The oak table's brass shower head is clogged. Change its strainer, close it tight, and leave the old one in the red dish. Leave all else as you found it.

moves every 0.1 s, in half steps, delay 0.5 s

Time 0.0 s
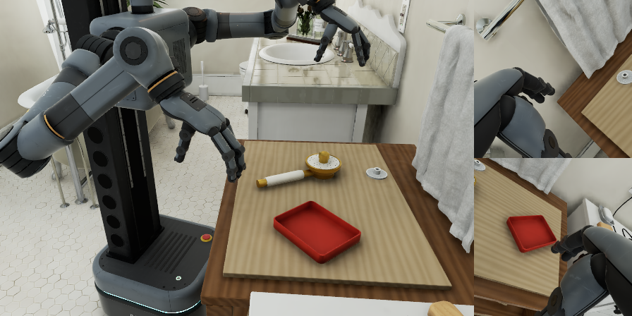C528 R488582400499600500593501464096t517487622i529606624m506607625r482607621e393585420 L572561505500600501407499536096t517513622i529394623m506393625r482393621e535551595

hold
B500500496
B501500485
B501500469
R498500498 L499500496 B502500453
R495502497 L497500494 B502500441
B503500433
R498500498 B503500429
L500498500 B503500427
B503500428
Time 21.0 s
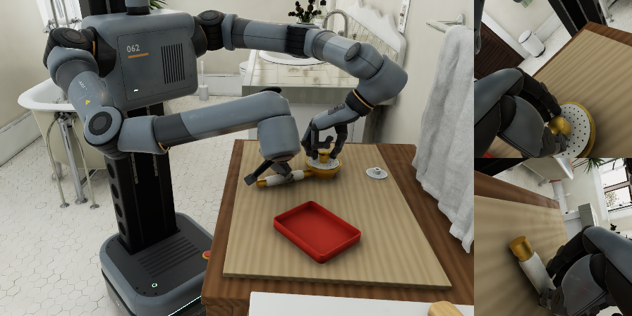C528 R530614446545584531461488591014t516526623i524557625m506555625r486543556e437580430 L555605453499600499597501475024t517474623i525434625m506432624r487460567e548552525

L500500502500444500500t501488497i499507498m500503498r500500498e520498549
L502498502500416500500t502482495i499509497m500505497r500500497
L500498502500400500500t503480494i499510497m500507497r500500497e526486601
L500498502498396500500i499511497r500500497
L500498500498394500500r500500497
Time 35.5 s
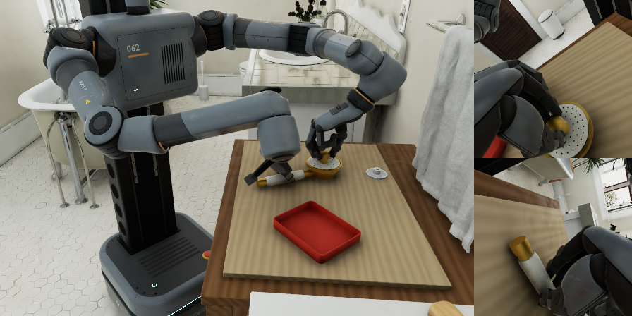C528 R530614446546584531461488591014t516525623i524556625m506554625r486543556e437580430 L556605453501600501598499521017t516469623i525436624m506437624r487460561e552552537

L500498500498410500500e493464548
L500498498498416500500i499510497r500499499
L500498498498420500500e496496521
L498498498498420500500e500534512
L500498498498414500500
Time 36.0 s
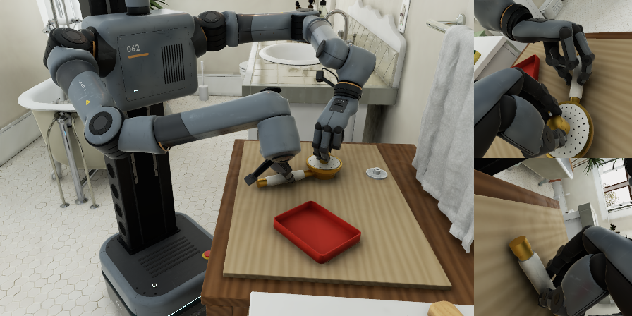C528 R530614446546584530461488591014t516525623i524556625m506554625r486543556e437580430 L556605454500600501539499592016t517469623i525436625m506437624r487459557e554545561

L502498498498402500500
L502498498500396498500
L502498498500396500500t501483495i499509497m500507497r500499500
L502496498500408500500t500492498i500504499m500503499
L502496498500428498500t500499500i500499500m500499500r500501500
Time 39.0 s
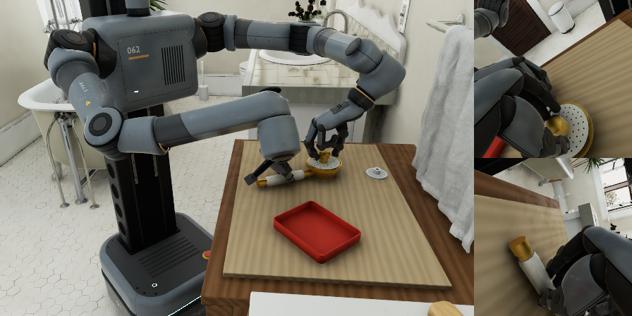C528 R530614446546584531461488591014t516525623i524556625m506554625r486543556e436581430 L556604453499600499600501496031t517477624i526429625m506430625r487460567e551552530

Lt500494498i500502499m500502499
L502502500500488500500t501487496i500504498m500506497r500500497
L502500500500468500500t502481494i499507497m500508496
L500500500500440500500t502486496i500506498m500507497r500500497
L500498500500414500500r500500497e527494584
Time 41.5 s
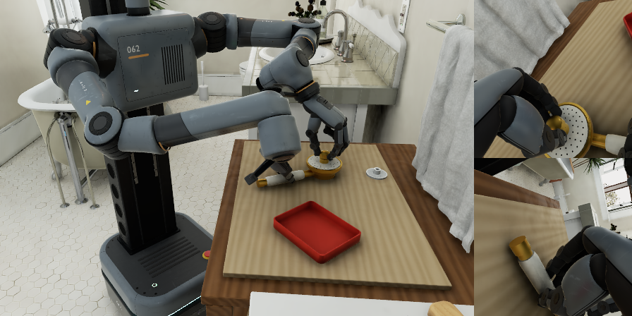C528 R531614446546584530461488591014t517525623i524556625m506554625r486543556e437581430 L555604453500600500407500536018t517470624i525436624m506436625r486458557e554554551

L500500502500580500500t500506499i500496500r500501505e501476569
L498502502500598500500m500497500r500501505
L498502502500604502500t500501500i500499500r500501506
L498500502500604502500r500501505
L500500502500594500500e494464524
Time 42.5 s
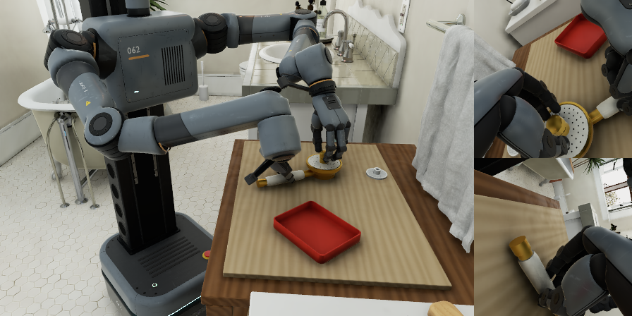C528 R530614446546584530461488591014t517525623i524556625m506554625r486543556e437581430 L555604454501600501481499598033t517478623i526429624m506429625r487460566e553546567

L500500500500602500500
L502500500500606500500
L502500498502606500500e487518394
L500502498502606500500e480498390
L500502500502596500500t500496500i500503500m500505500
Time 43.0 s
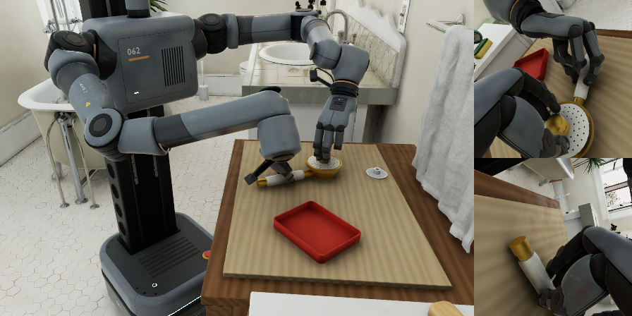C528 R530614446546584530461488591014t517525623i524556625m506554625r486543556e437581430 L556604454500600500559500581033t517478623i526429624m506429625r487460567e555549558

L502500500504576497500i500504500
L502500500504552497500t500496500i500504500m500505500
L502500500502526498500t500497500i500504500m500505500
Lt500497500i500504500m500505500
Lt500497500i500504500m500501499
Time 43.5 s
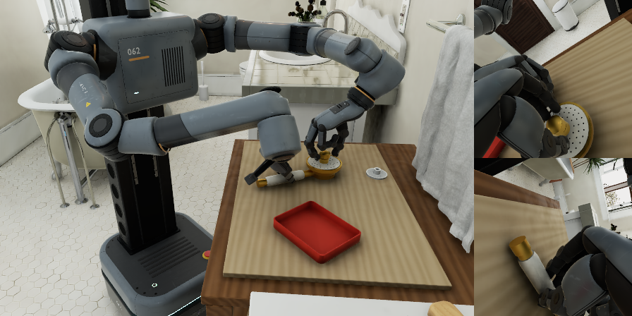C528 R530614446546584530461488591014t517525623i524556625m506554625r486543556e437582429 L556604454499600499600501499031t517477623i526429624m506430625r487460567e551553531

Lt500497500i500499500m500500499
L500502502502490500500t499500500i500501500m500502499
L500502502502472500500t500493498i500505499m500507498r500500499
L500500500500448500500t501486496i499509498m500510497r500500497
L502500500498420500500t503482494i499509497m500511496
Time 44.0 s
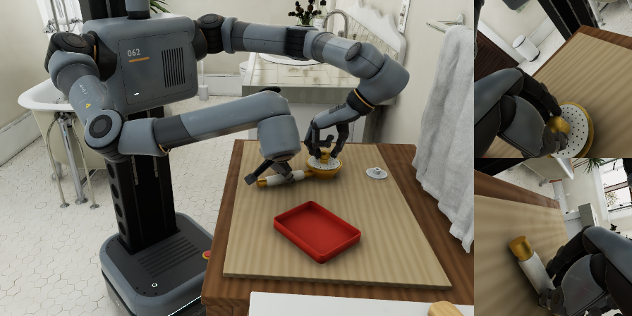C528 R530614446546584530461488591014t517525623i524556625m506554625r486543556e437582430 L556604453500600500597500474020t517472623i525435625m506435625r487460567e548553524

L500500502498402500500r500500497e528488602
Rt510555468i497464476 L500498502500394500500i499509497r500500497
L500498500500394500500t502483495r500500497
L500498500498394500500r500500497
L500498502498396500500t501483495r500500497e496462584
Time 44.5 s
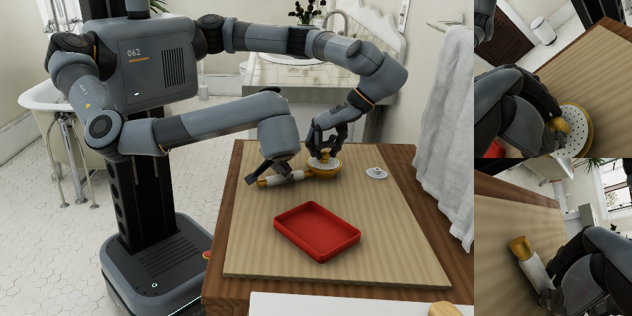C528 R530614446546584530461488591014t517525623i524556625m506554625r486543556e437582430 L556604453500600500599500511017t517470623i525436624m506437624r487460564e552554534

L500498500498406500500
L500498500498416498500i499510497r500499498
L500498500498420498500
L500498498498420500500
L500498498498416500500r500499499e501526506
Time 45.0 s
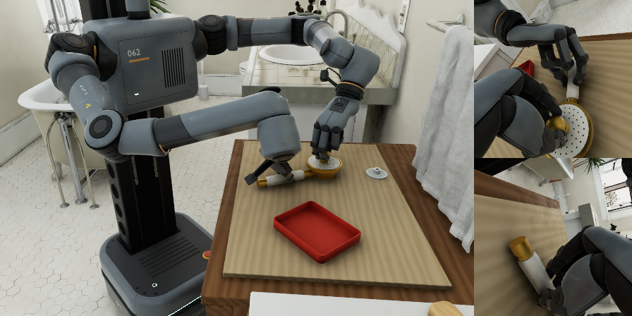C528 R531614446546584530461488591014t517525623i524556625m506554625r486543556e437582430 L556604454500600501546499589017t518469623i525436624m506437624r487460559e554547560

L500498498498408500500
L502498498498398500500
L501498496500394500500
L502498498500398500500
L502498498500420498500
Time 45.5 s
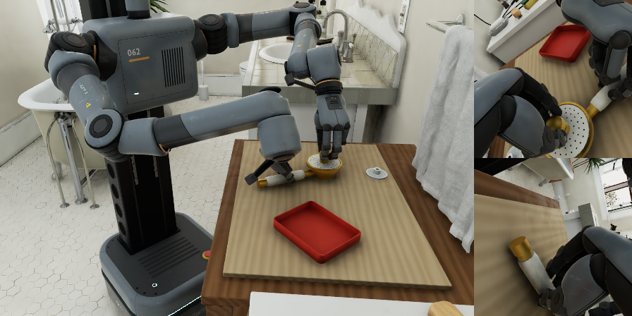C528 R531614446546584530461488591014t516525623i524556625m506554625r486543556e437582430 L555604454500600501471499596017t517470623i525436624m506437624r487458557e553546567

L502498498500444498500
L502498500500470500500
hold
hold
L500494500
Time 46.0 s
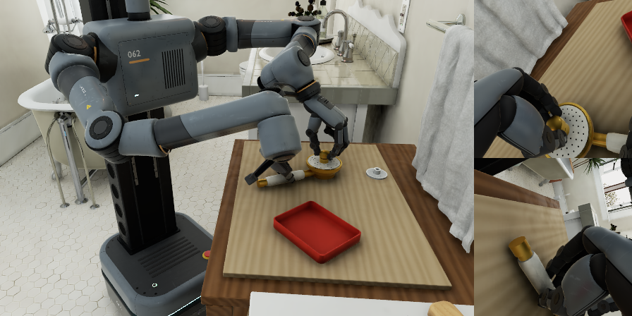C528 R531614446546584530461488591014t516525623i524556625m506554625r486543556e437582429 L555604453500600500408500538017t517470623i525436624m506438624r487458557e555553552

L500490500
hold
hold
hold
L502498500t501490498i500504499m500504499
L502500500t500499500i500499500m500501500
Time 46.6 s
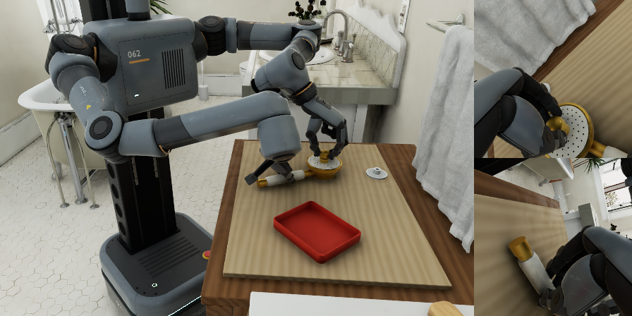C528 R531614446546584530461488591014t516525623i524556625m506554625r486543556e437582429 L555604453500600500403500525017t517470623i525436624m506438624r487458557e554554548

L500500500t500501500m500499500
L498500500500504500500t500501500i500498500m500498500
L498500500500522500500t500501499i500498500m500498499
L498502502502544500500t500502500i500497500m500497500
L498502502502572500500t500507500i501493500m500491500r500501504e502480563
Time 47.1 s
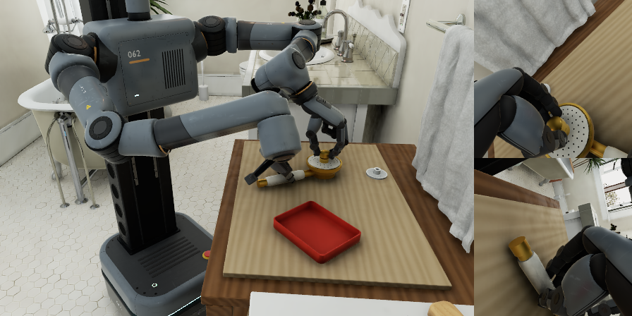C528 R531614446546584530461488591014t516525623i524556625m506554625r486543556e437582429 L555604453500600500403500526018t517472624i525436624m506437625r487458557e554554548

L498502502500594500500m500492500r500502506
L498500502500604502500t500504500r500502506
L500502502500604502500r500501505
L502500500498596500500r500500504
L502500500500588500500
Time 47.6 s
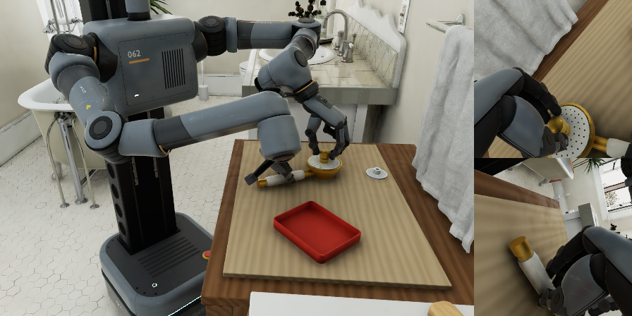C528 R531614446546584530461488591014t516525623i524556625m506554625r486543556e437582429 L555604453501600501416500555027t517475624i526431624m506432625r487458558e555552556

L502500502500584502500
L502500500500584502500
L502500500500586500500
L500500500500594500500
L500502500500602500500e505526422
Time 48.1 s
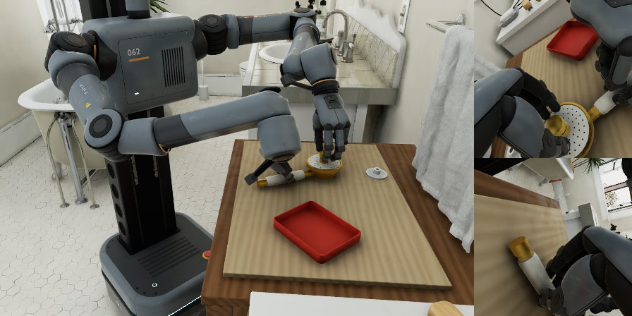C528 R530614446546584530461488591014t516525623i524556625m506554625r486543556e437582430 L555604454501600501492499600036t517479624i526427624m506427624r487460566e553547567

L500502498502604500500
L500500498502606500500
L500502500502606500500
L502502500502602500500t500497500i500502500m500503500e474502391
L500502500504584499500t500495500i500504500m500505500
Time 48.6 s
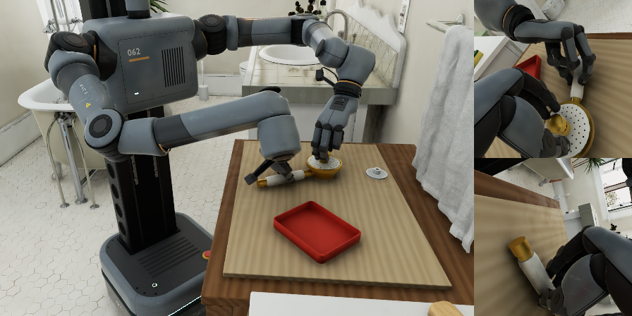C528 R530614446546584530461488591014t516525623i524556625m506554625r486543556e437582430 L556604454501600500569500572036t517479624i526427624m506427624r487460566e555551555

L500498500504562497500t500495500
L502500500502534498500t500495500i500504500m500505500
Lt500496500i500504500m500505500
Lt500496500i500504500m500505500
Lt500496500i500504500m500505500
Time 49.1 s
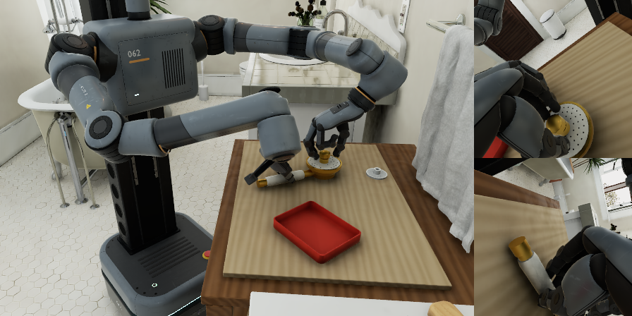C528 R530614446546584530461488591014t516525623i524556625m506554625r486543556e437583429 L556604453499600499599501489031t517477624i526429624m506429624r487460566e550555529

Lt500496500i500499500m500499500
Lt500497499i500501500m500502499
L500500502502496500500t501490497i500505499m500506498r500500498
L500500502500478500500t501484494i499510497m500510496r500500497
L500500500500456500500t502482494i499510497m500510496
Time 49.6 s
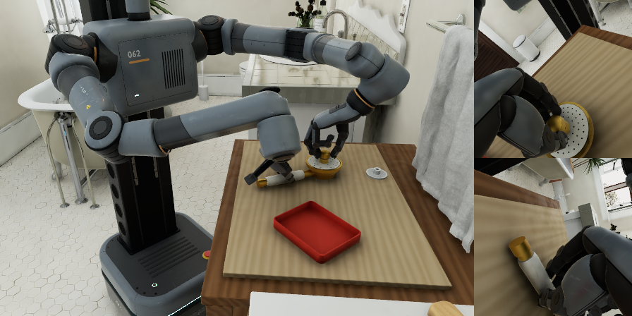C528 R530614446546584530461488591014t516525623i524556625m506554625r486543556e437582429 L556604453500600500597500474020t517471624i525434625m506435625r487460566e548555524

L500500502500428500500t502482494i499510497m500511496r500500497e524496569
L500498502500406500500m500510496r500500497
L500498502498396500500
L500498500498394500500r500500497e515482607
L500498500498394500500
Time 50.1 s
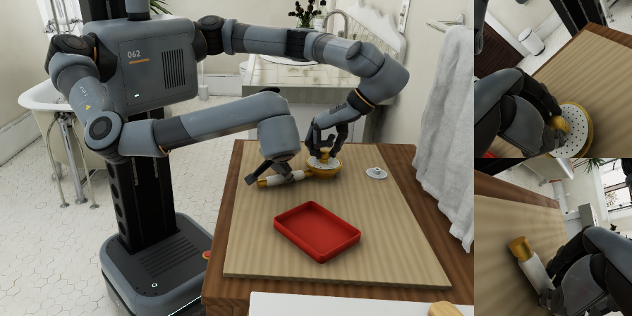C528 R530614446546584530461488591014t516525623i524556625m506554625r486543556e437582429 L556604453500600500600500491017t517469623i525435624m506436624r487460564e550555529

L500498500498396500500
L500498500498404498500r500499498
L500500500500410498500
L500498500498414500500e493474536
L500498500498416500500r500499499
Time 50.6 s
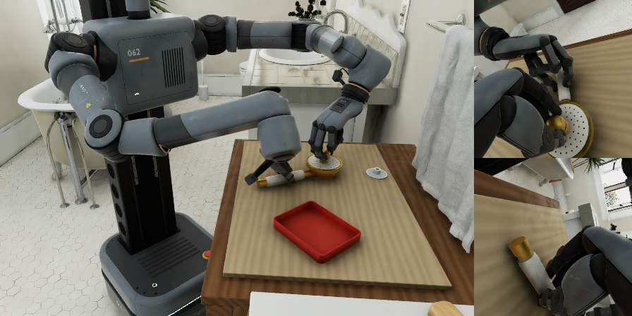C528 R531614446546584530461488591014t516525623i524556625m506554625r486543556e437582430 L556604454500600501566499575016t517469623i525435624m506437624r487460559e555551555

L500498500498416500500e500520508
L500498498498406500500
L500498498500400500500
L502498498500396498500
L502498498498398498500
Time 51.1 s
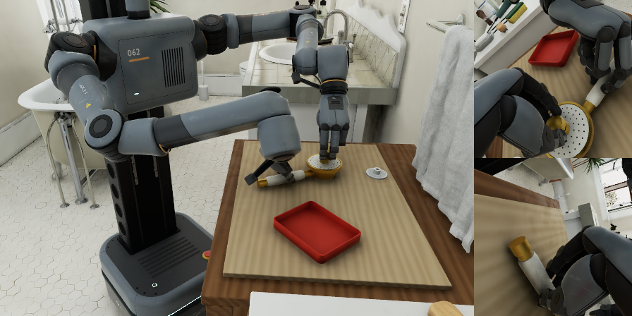C528 R531614446546584530461488591014t516525623i524556625m506554625r486543556e437582430 L555604454500600501489499599016t517469623i525435624m506437624r487459557e553545567

L502500498498416498500
L502500498500440500500e499502443
L502500500502468500500
L502500500502490500500
hold
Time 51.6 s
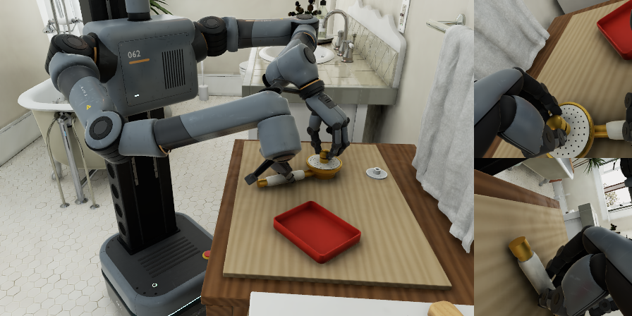C528 R531614446546584530461488591014t516525623i524556625m506554625r486543556e437583429 L555604454500600500414500552016t517469623i525435624m506437624r487458557e555553556

hold
L500496500
L500494500
hold
hold
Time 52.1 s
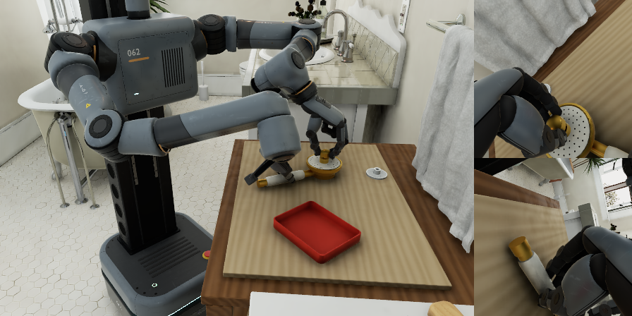C528 R531614446546584530461488591014t516525623i524556625m506554625r486543556e437582430 L555604453501600500403501526016t517469623i525435624m506437624r487458557e554553548

L500498500
hold
L500500500
hold
Re500490502 L500498500e500490500
L500492500
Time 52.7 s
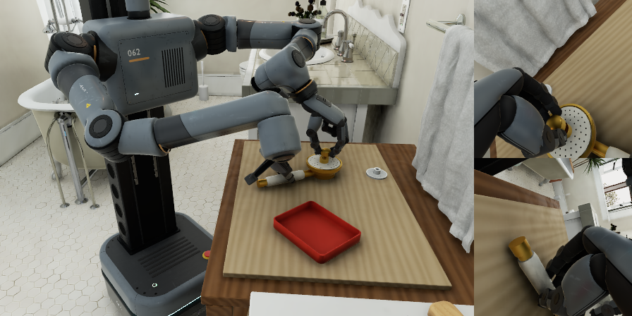C528 R531614446546584530461488591014t516525623i524556625m506554625r486543556e437582430 L555603453501600500403500526016t517469623i525435624m506437624r487458557e554553549

L500486500
L498482500
L503476495500504500500
L510476490500510500500
L517484484500520500500
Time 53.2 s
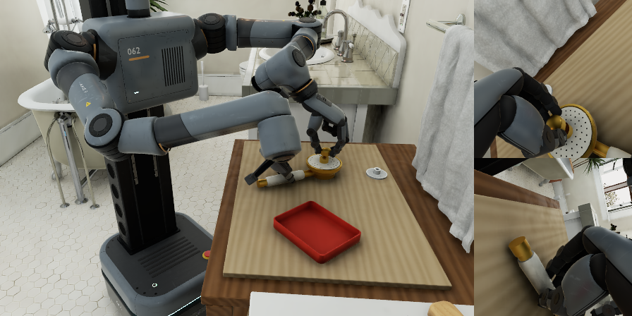C528 R531614446546584530461488591014t516525623i524556625m506554625r486543556e437580430 L556602453501600500403500526016t517469623i525435624m506437624r487458557e554551549

L524492477500530500500
L527498472500536500500
L529500472500538500500
L531500471500538500500
L531500471498538500500
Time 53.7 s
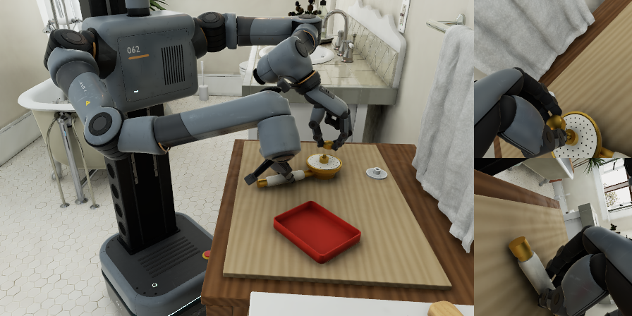C528 R530614446546584530461488591014t516525623i524556625m506554625r486543556e437581430 L557597452500600500406500534016t517469623i525435624m506437624r487458557e554550549

L529500472498538500500e498494502
L529500472500538500500
L529498470500538500500
L529500470500538500500
L526510475498534500500
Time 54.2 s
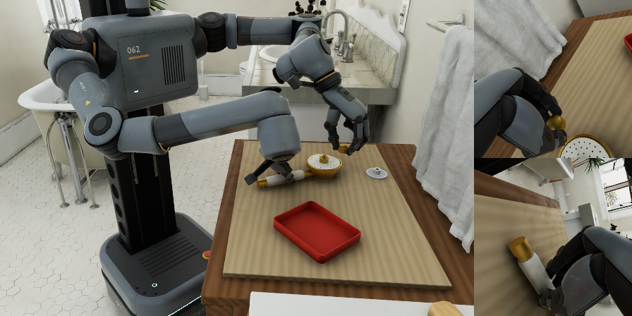C528 R530614446546584530461488591014t516525623i524556625m506554625r486543556e436581430 L565597444500600501423500564016t517469623i525435624m506437624r487458557e555550551

L522530479498528500500
L516550487500518498500
L507564495500508498500
L502562498500502500500
L500550500
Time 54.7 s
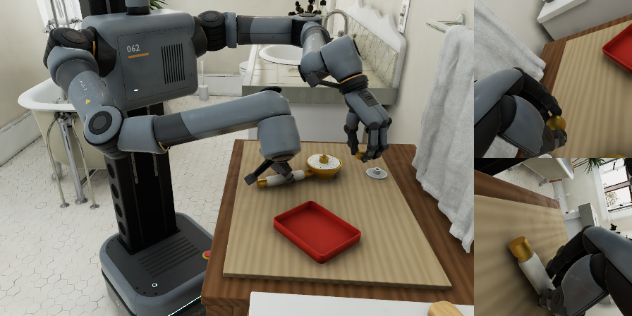C528 R530614446546584530461488591014t516525623i524556625m506554625r486543556e436580430 L573598436500600500450500586016t517469623i525435624m506437624r487458557e554549548

L500536500
L500528500e500508498
L500518500e500502500
L500508500
hold
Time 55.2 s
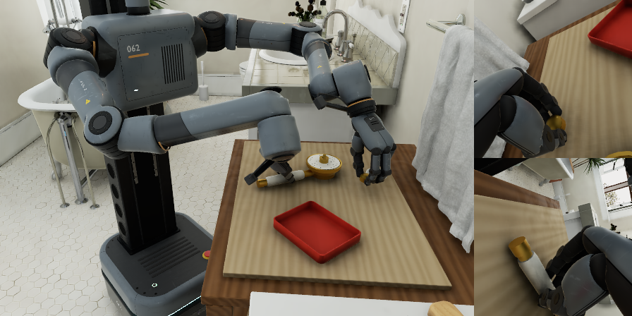C528 R530614446546584530461488591014t516525623i524556625m506554625r486543556e436580430 L575612435500600501457499590016t517469623i525435624m506437624r487458557e554556546

hold
hold
L500504500
hold
hold
R500506500 Lt500491498i500505499m500504499
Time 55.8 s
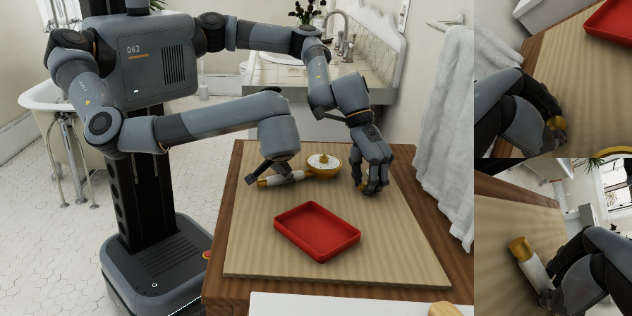C528 R530614446546584530461488591014t516525623i524556625m506554625r486543556e437580430 L575616435500600500457500590016t517469623i525435624m506437624r487458557e554557546

R500508500 L500502500t500501500i500501500m500501500
R500510500 Li500499500m500499500
Lt500502500i500499500
Lt500502500i500498500m500498500
L502500500t500503500i500497500m500498500
L502494500t500507500i501493500m500493499r500501504
L502486498t500508500i501493500m500493499r500502506
L500478498t500505500i500498500m500496500r500502506
L500470498r500501505
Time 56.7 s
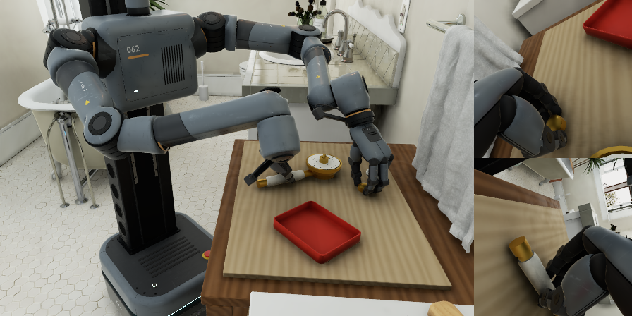C528 R530614446546583530461488591014t516524623i524556625m506554625r486543556e436580430 L575616435500600500457500590020t517471623i525433625m506435625r487458557e554557546

L502454500i500502500r500500504
L500442500500502500500t500498500i500502500m500502500
L493444507500510500500t500497500i500501500m500501500
L484452513500518500500t501491499i500504499m500504499r500499499
L478472523500526500500t500499500i500501500m500501500r500500501
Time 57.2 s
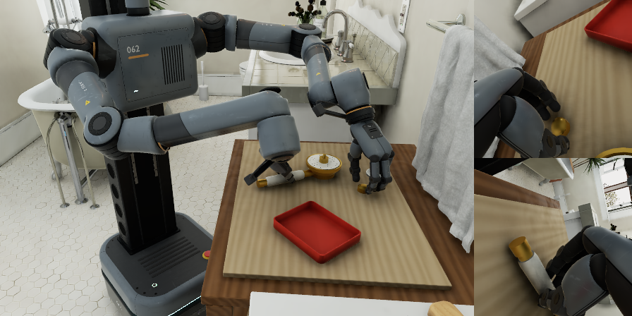C528 R530614446546583530461488591014t516524623i524556625m506554625r486543556e436580430 L575613435500600500457500590034t517478623i526427625m506428624r487460563e554556546

Re502502502 L473490528500534500500t500494499i500504499m500504499r500500499e502482532
L471502530502536500500t499504501i500499501m500499501r500500501
L471502530502536502500
L469502530500536502500t500504501
L469502530500536502500m500499500
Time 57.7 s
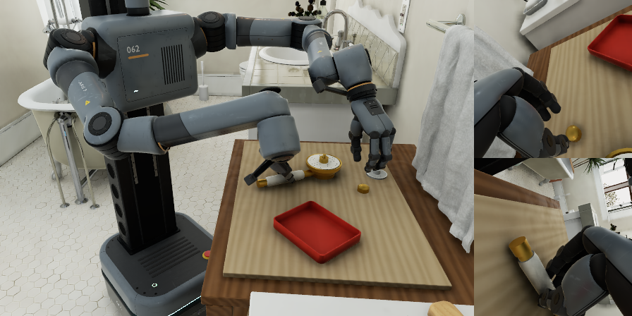C528 R530614446546583530461488591014t516524623i524556625m506554625r486543556e436580430 L572599437501600500466500594026t517473623i526431624m506431624r487459566e555550551

L469502530500538500500
L471500528500536500500
L473502528502534502500
L478502525502530502500
L483506518502522502500
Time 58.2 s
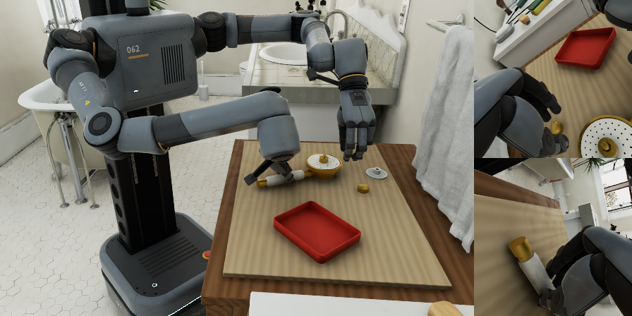C528 R530614446546583530461488591014t516524623i524556625m506554625r486543556e436581430 L564599445501600500499500600030t517476624i526430625m506430625r487460567e554547559

L490508510500514500500
hold
L500504500
hold
hold
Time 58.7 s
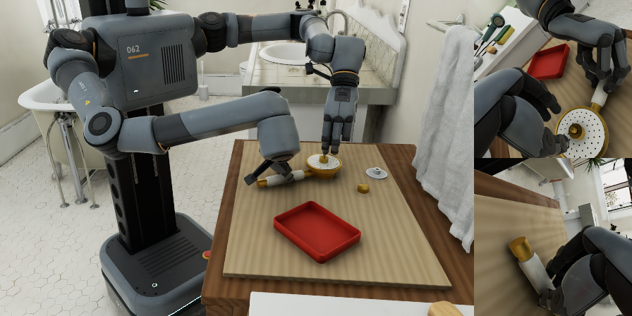C528 R530614446546583530461488591014t516524623i524556625m506554625r486543556e436581430 L557599453500600500530500595030t517476624i526430625m506430625r487460567e554547563

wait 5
L502514500
L500528500
L500532500
L500530500
L500524500e501502496
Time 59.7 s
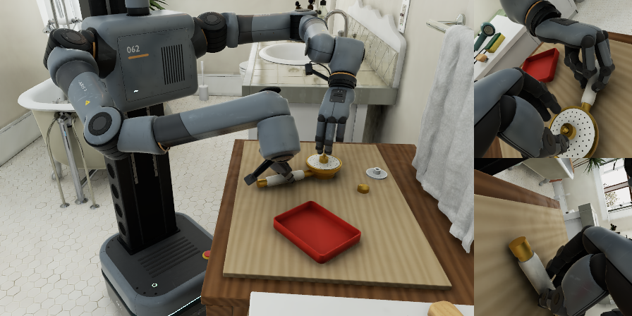C528 R530614446546583530461488591014t516524623i524556625m506554625r486543556e436581430 L555600454500600500533500594030t517476624i526430625m506430625r487460567e554547564

L502518500
L502510500
hold
hold
hold
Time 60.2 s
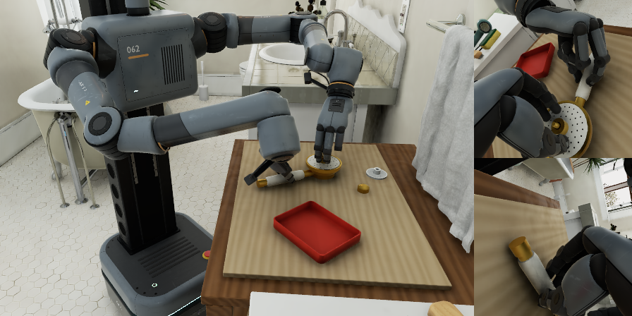C528 R530614446546583530461488591014t516524623i524556625m506554625r486543556e436581430 L555607454500600500534500594030t517476624i526430625m506430625r487460567e554550564

L502504500t500494500i499507500m500505500
L502502500
Li499507500m500505500
Lt500495500i499507499m500505500
Lt500496500i499507499m500505500
Lt500495500i500502500m500505500
Lt500495498i500504498m500502498
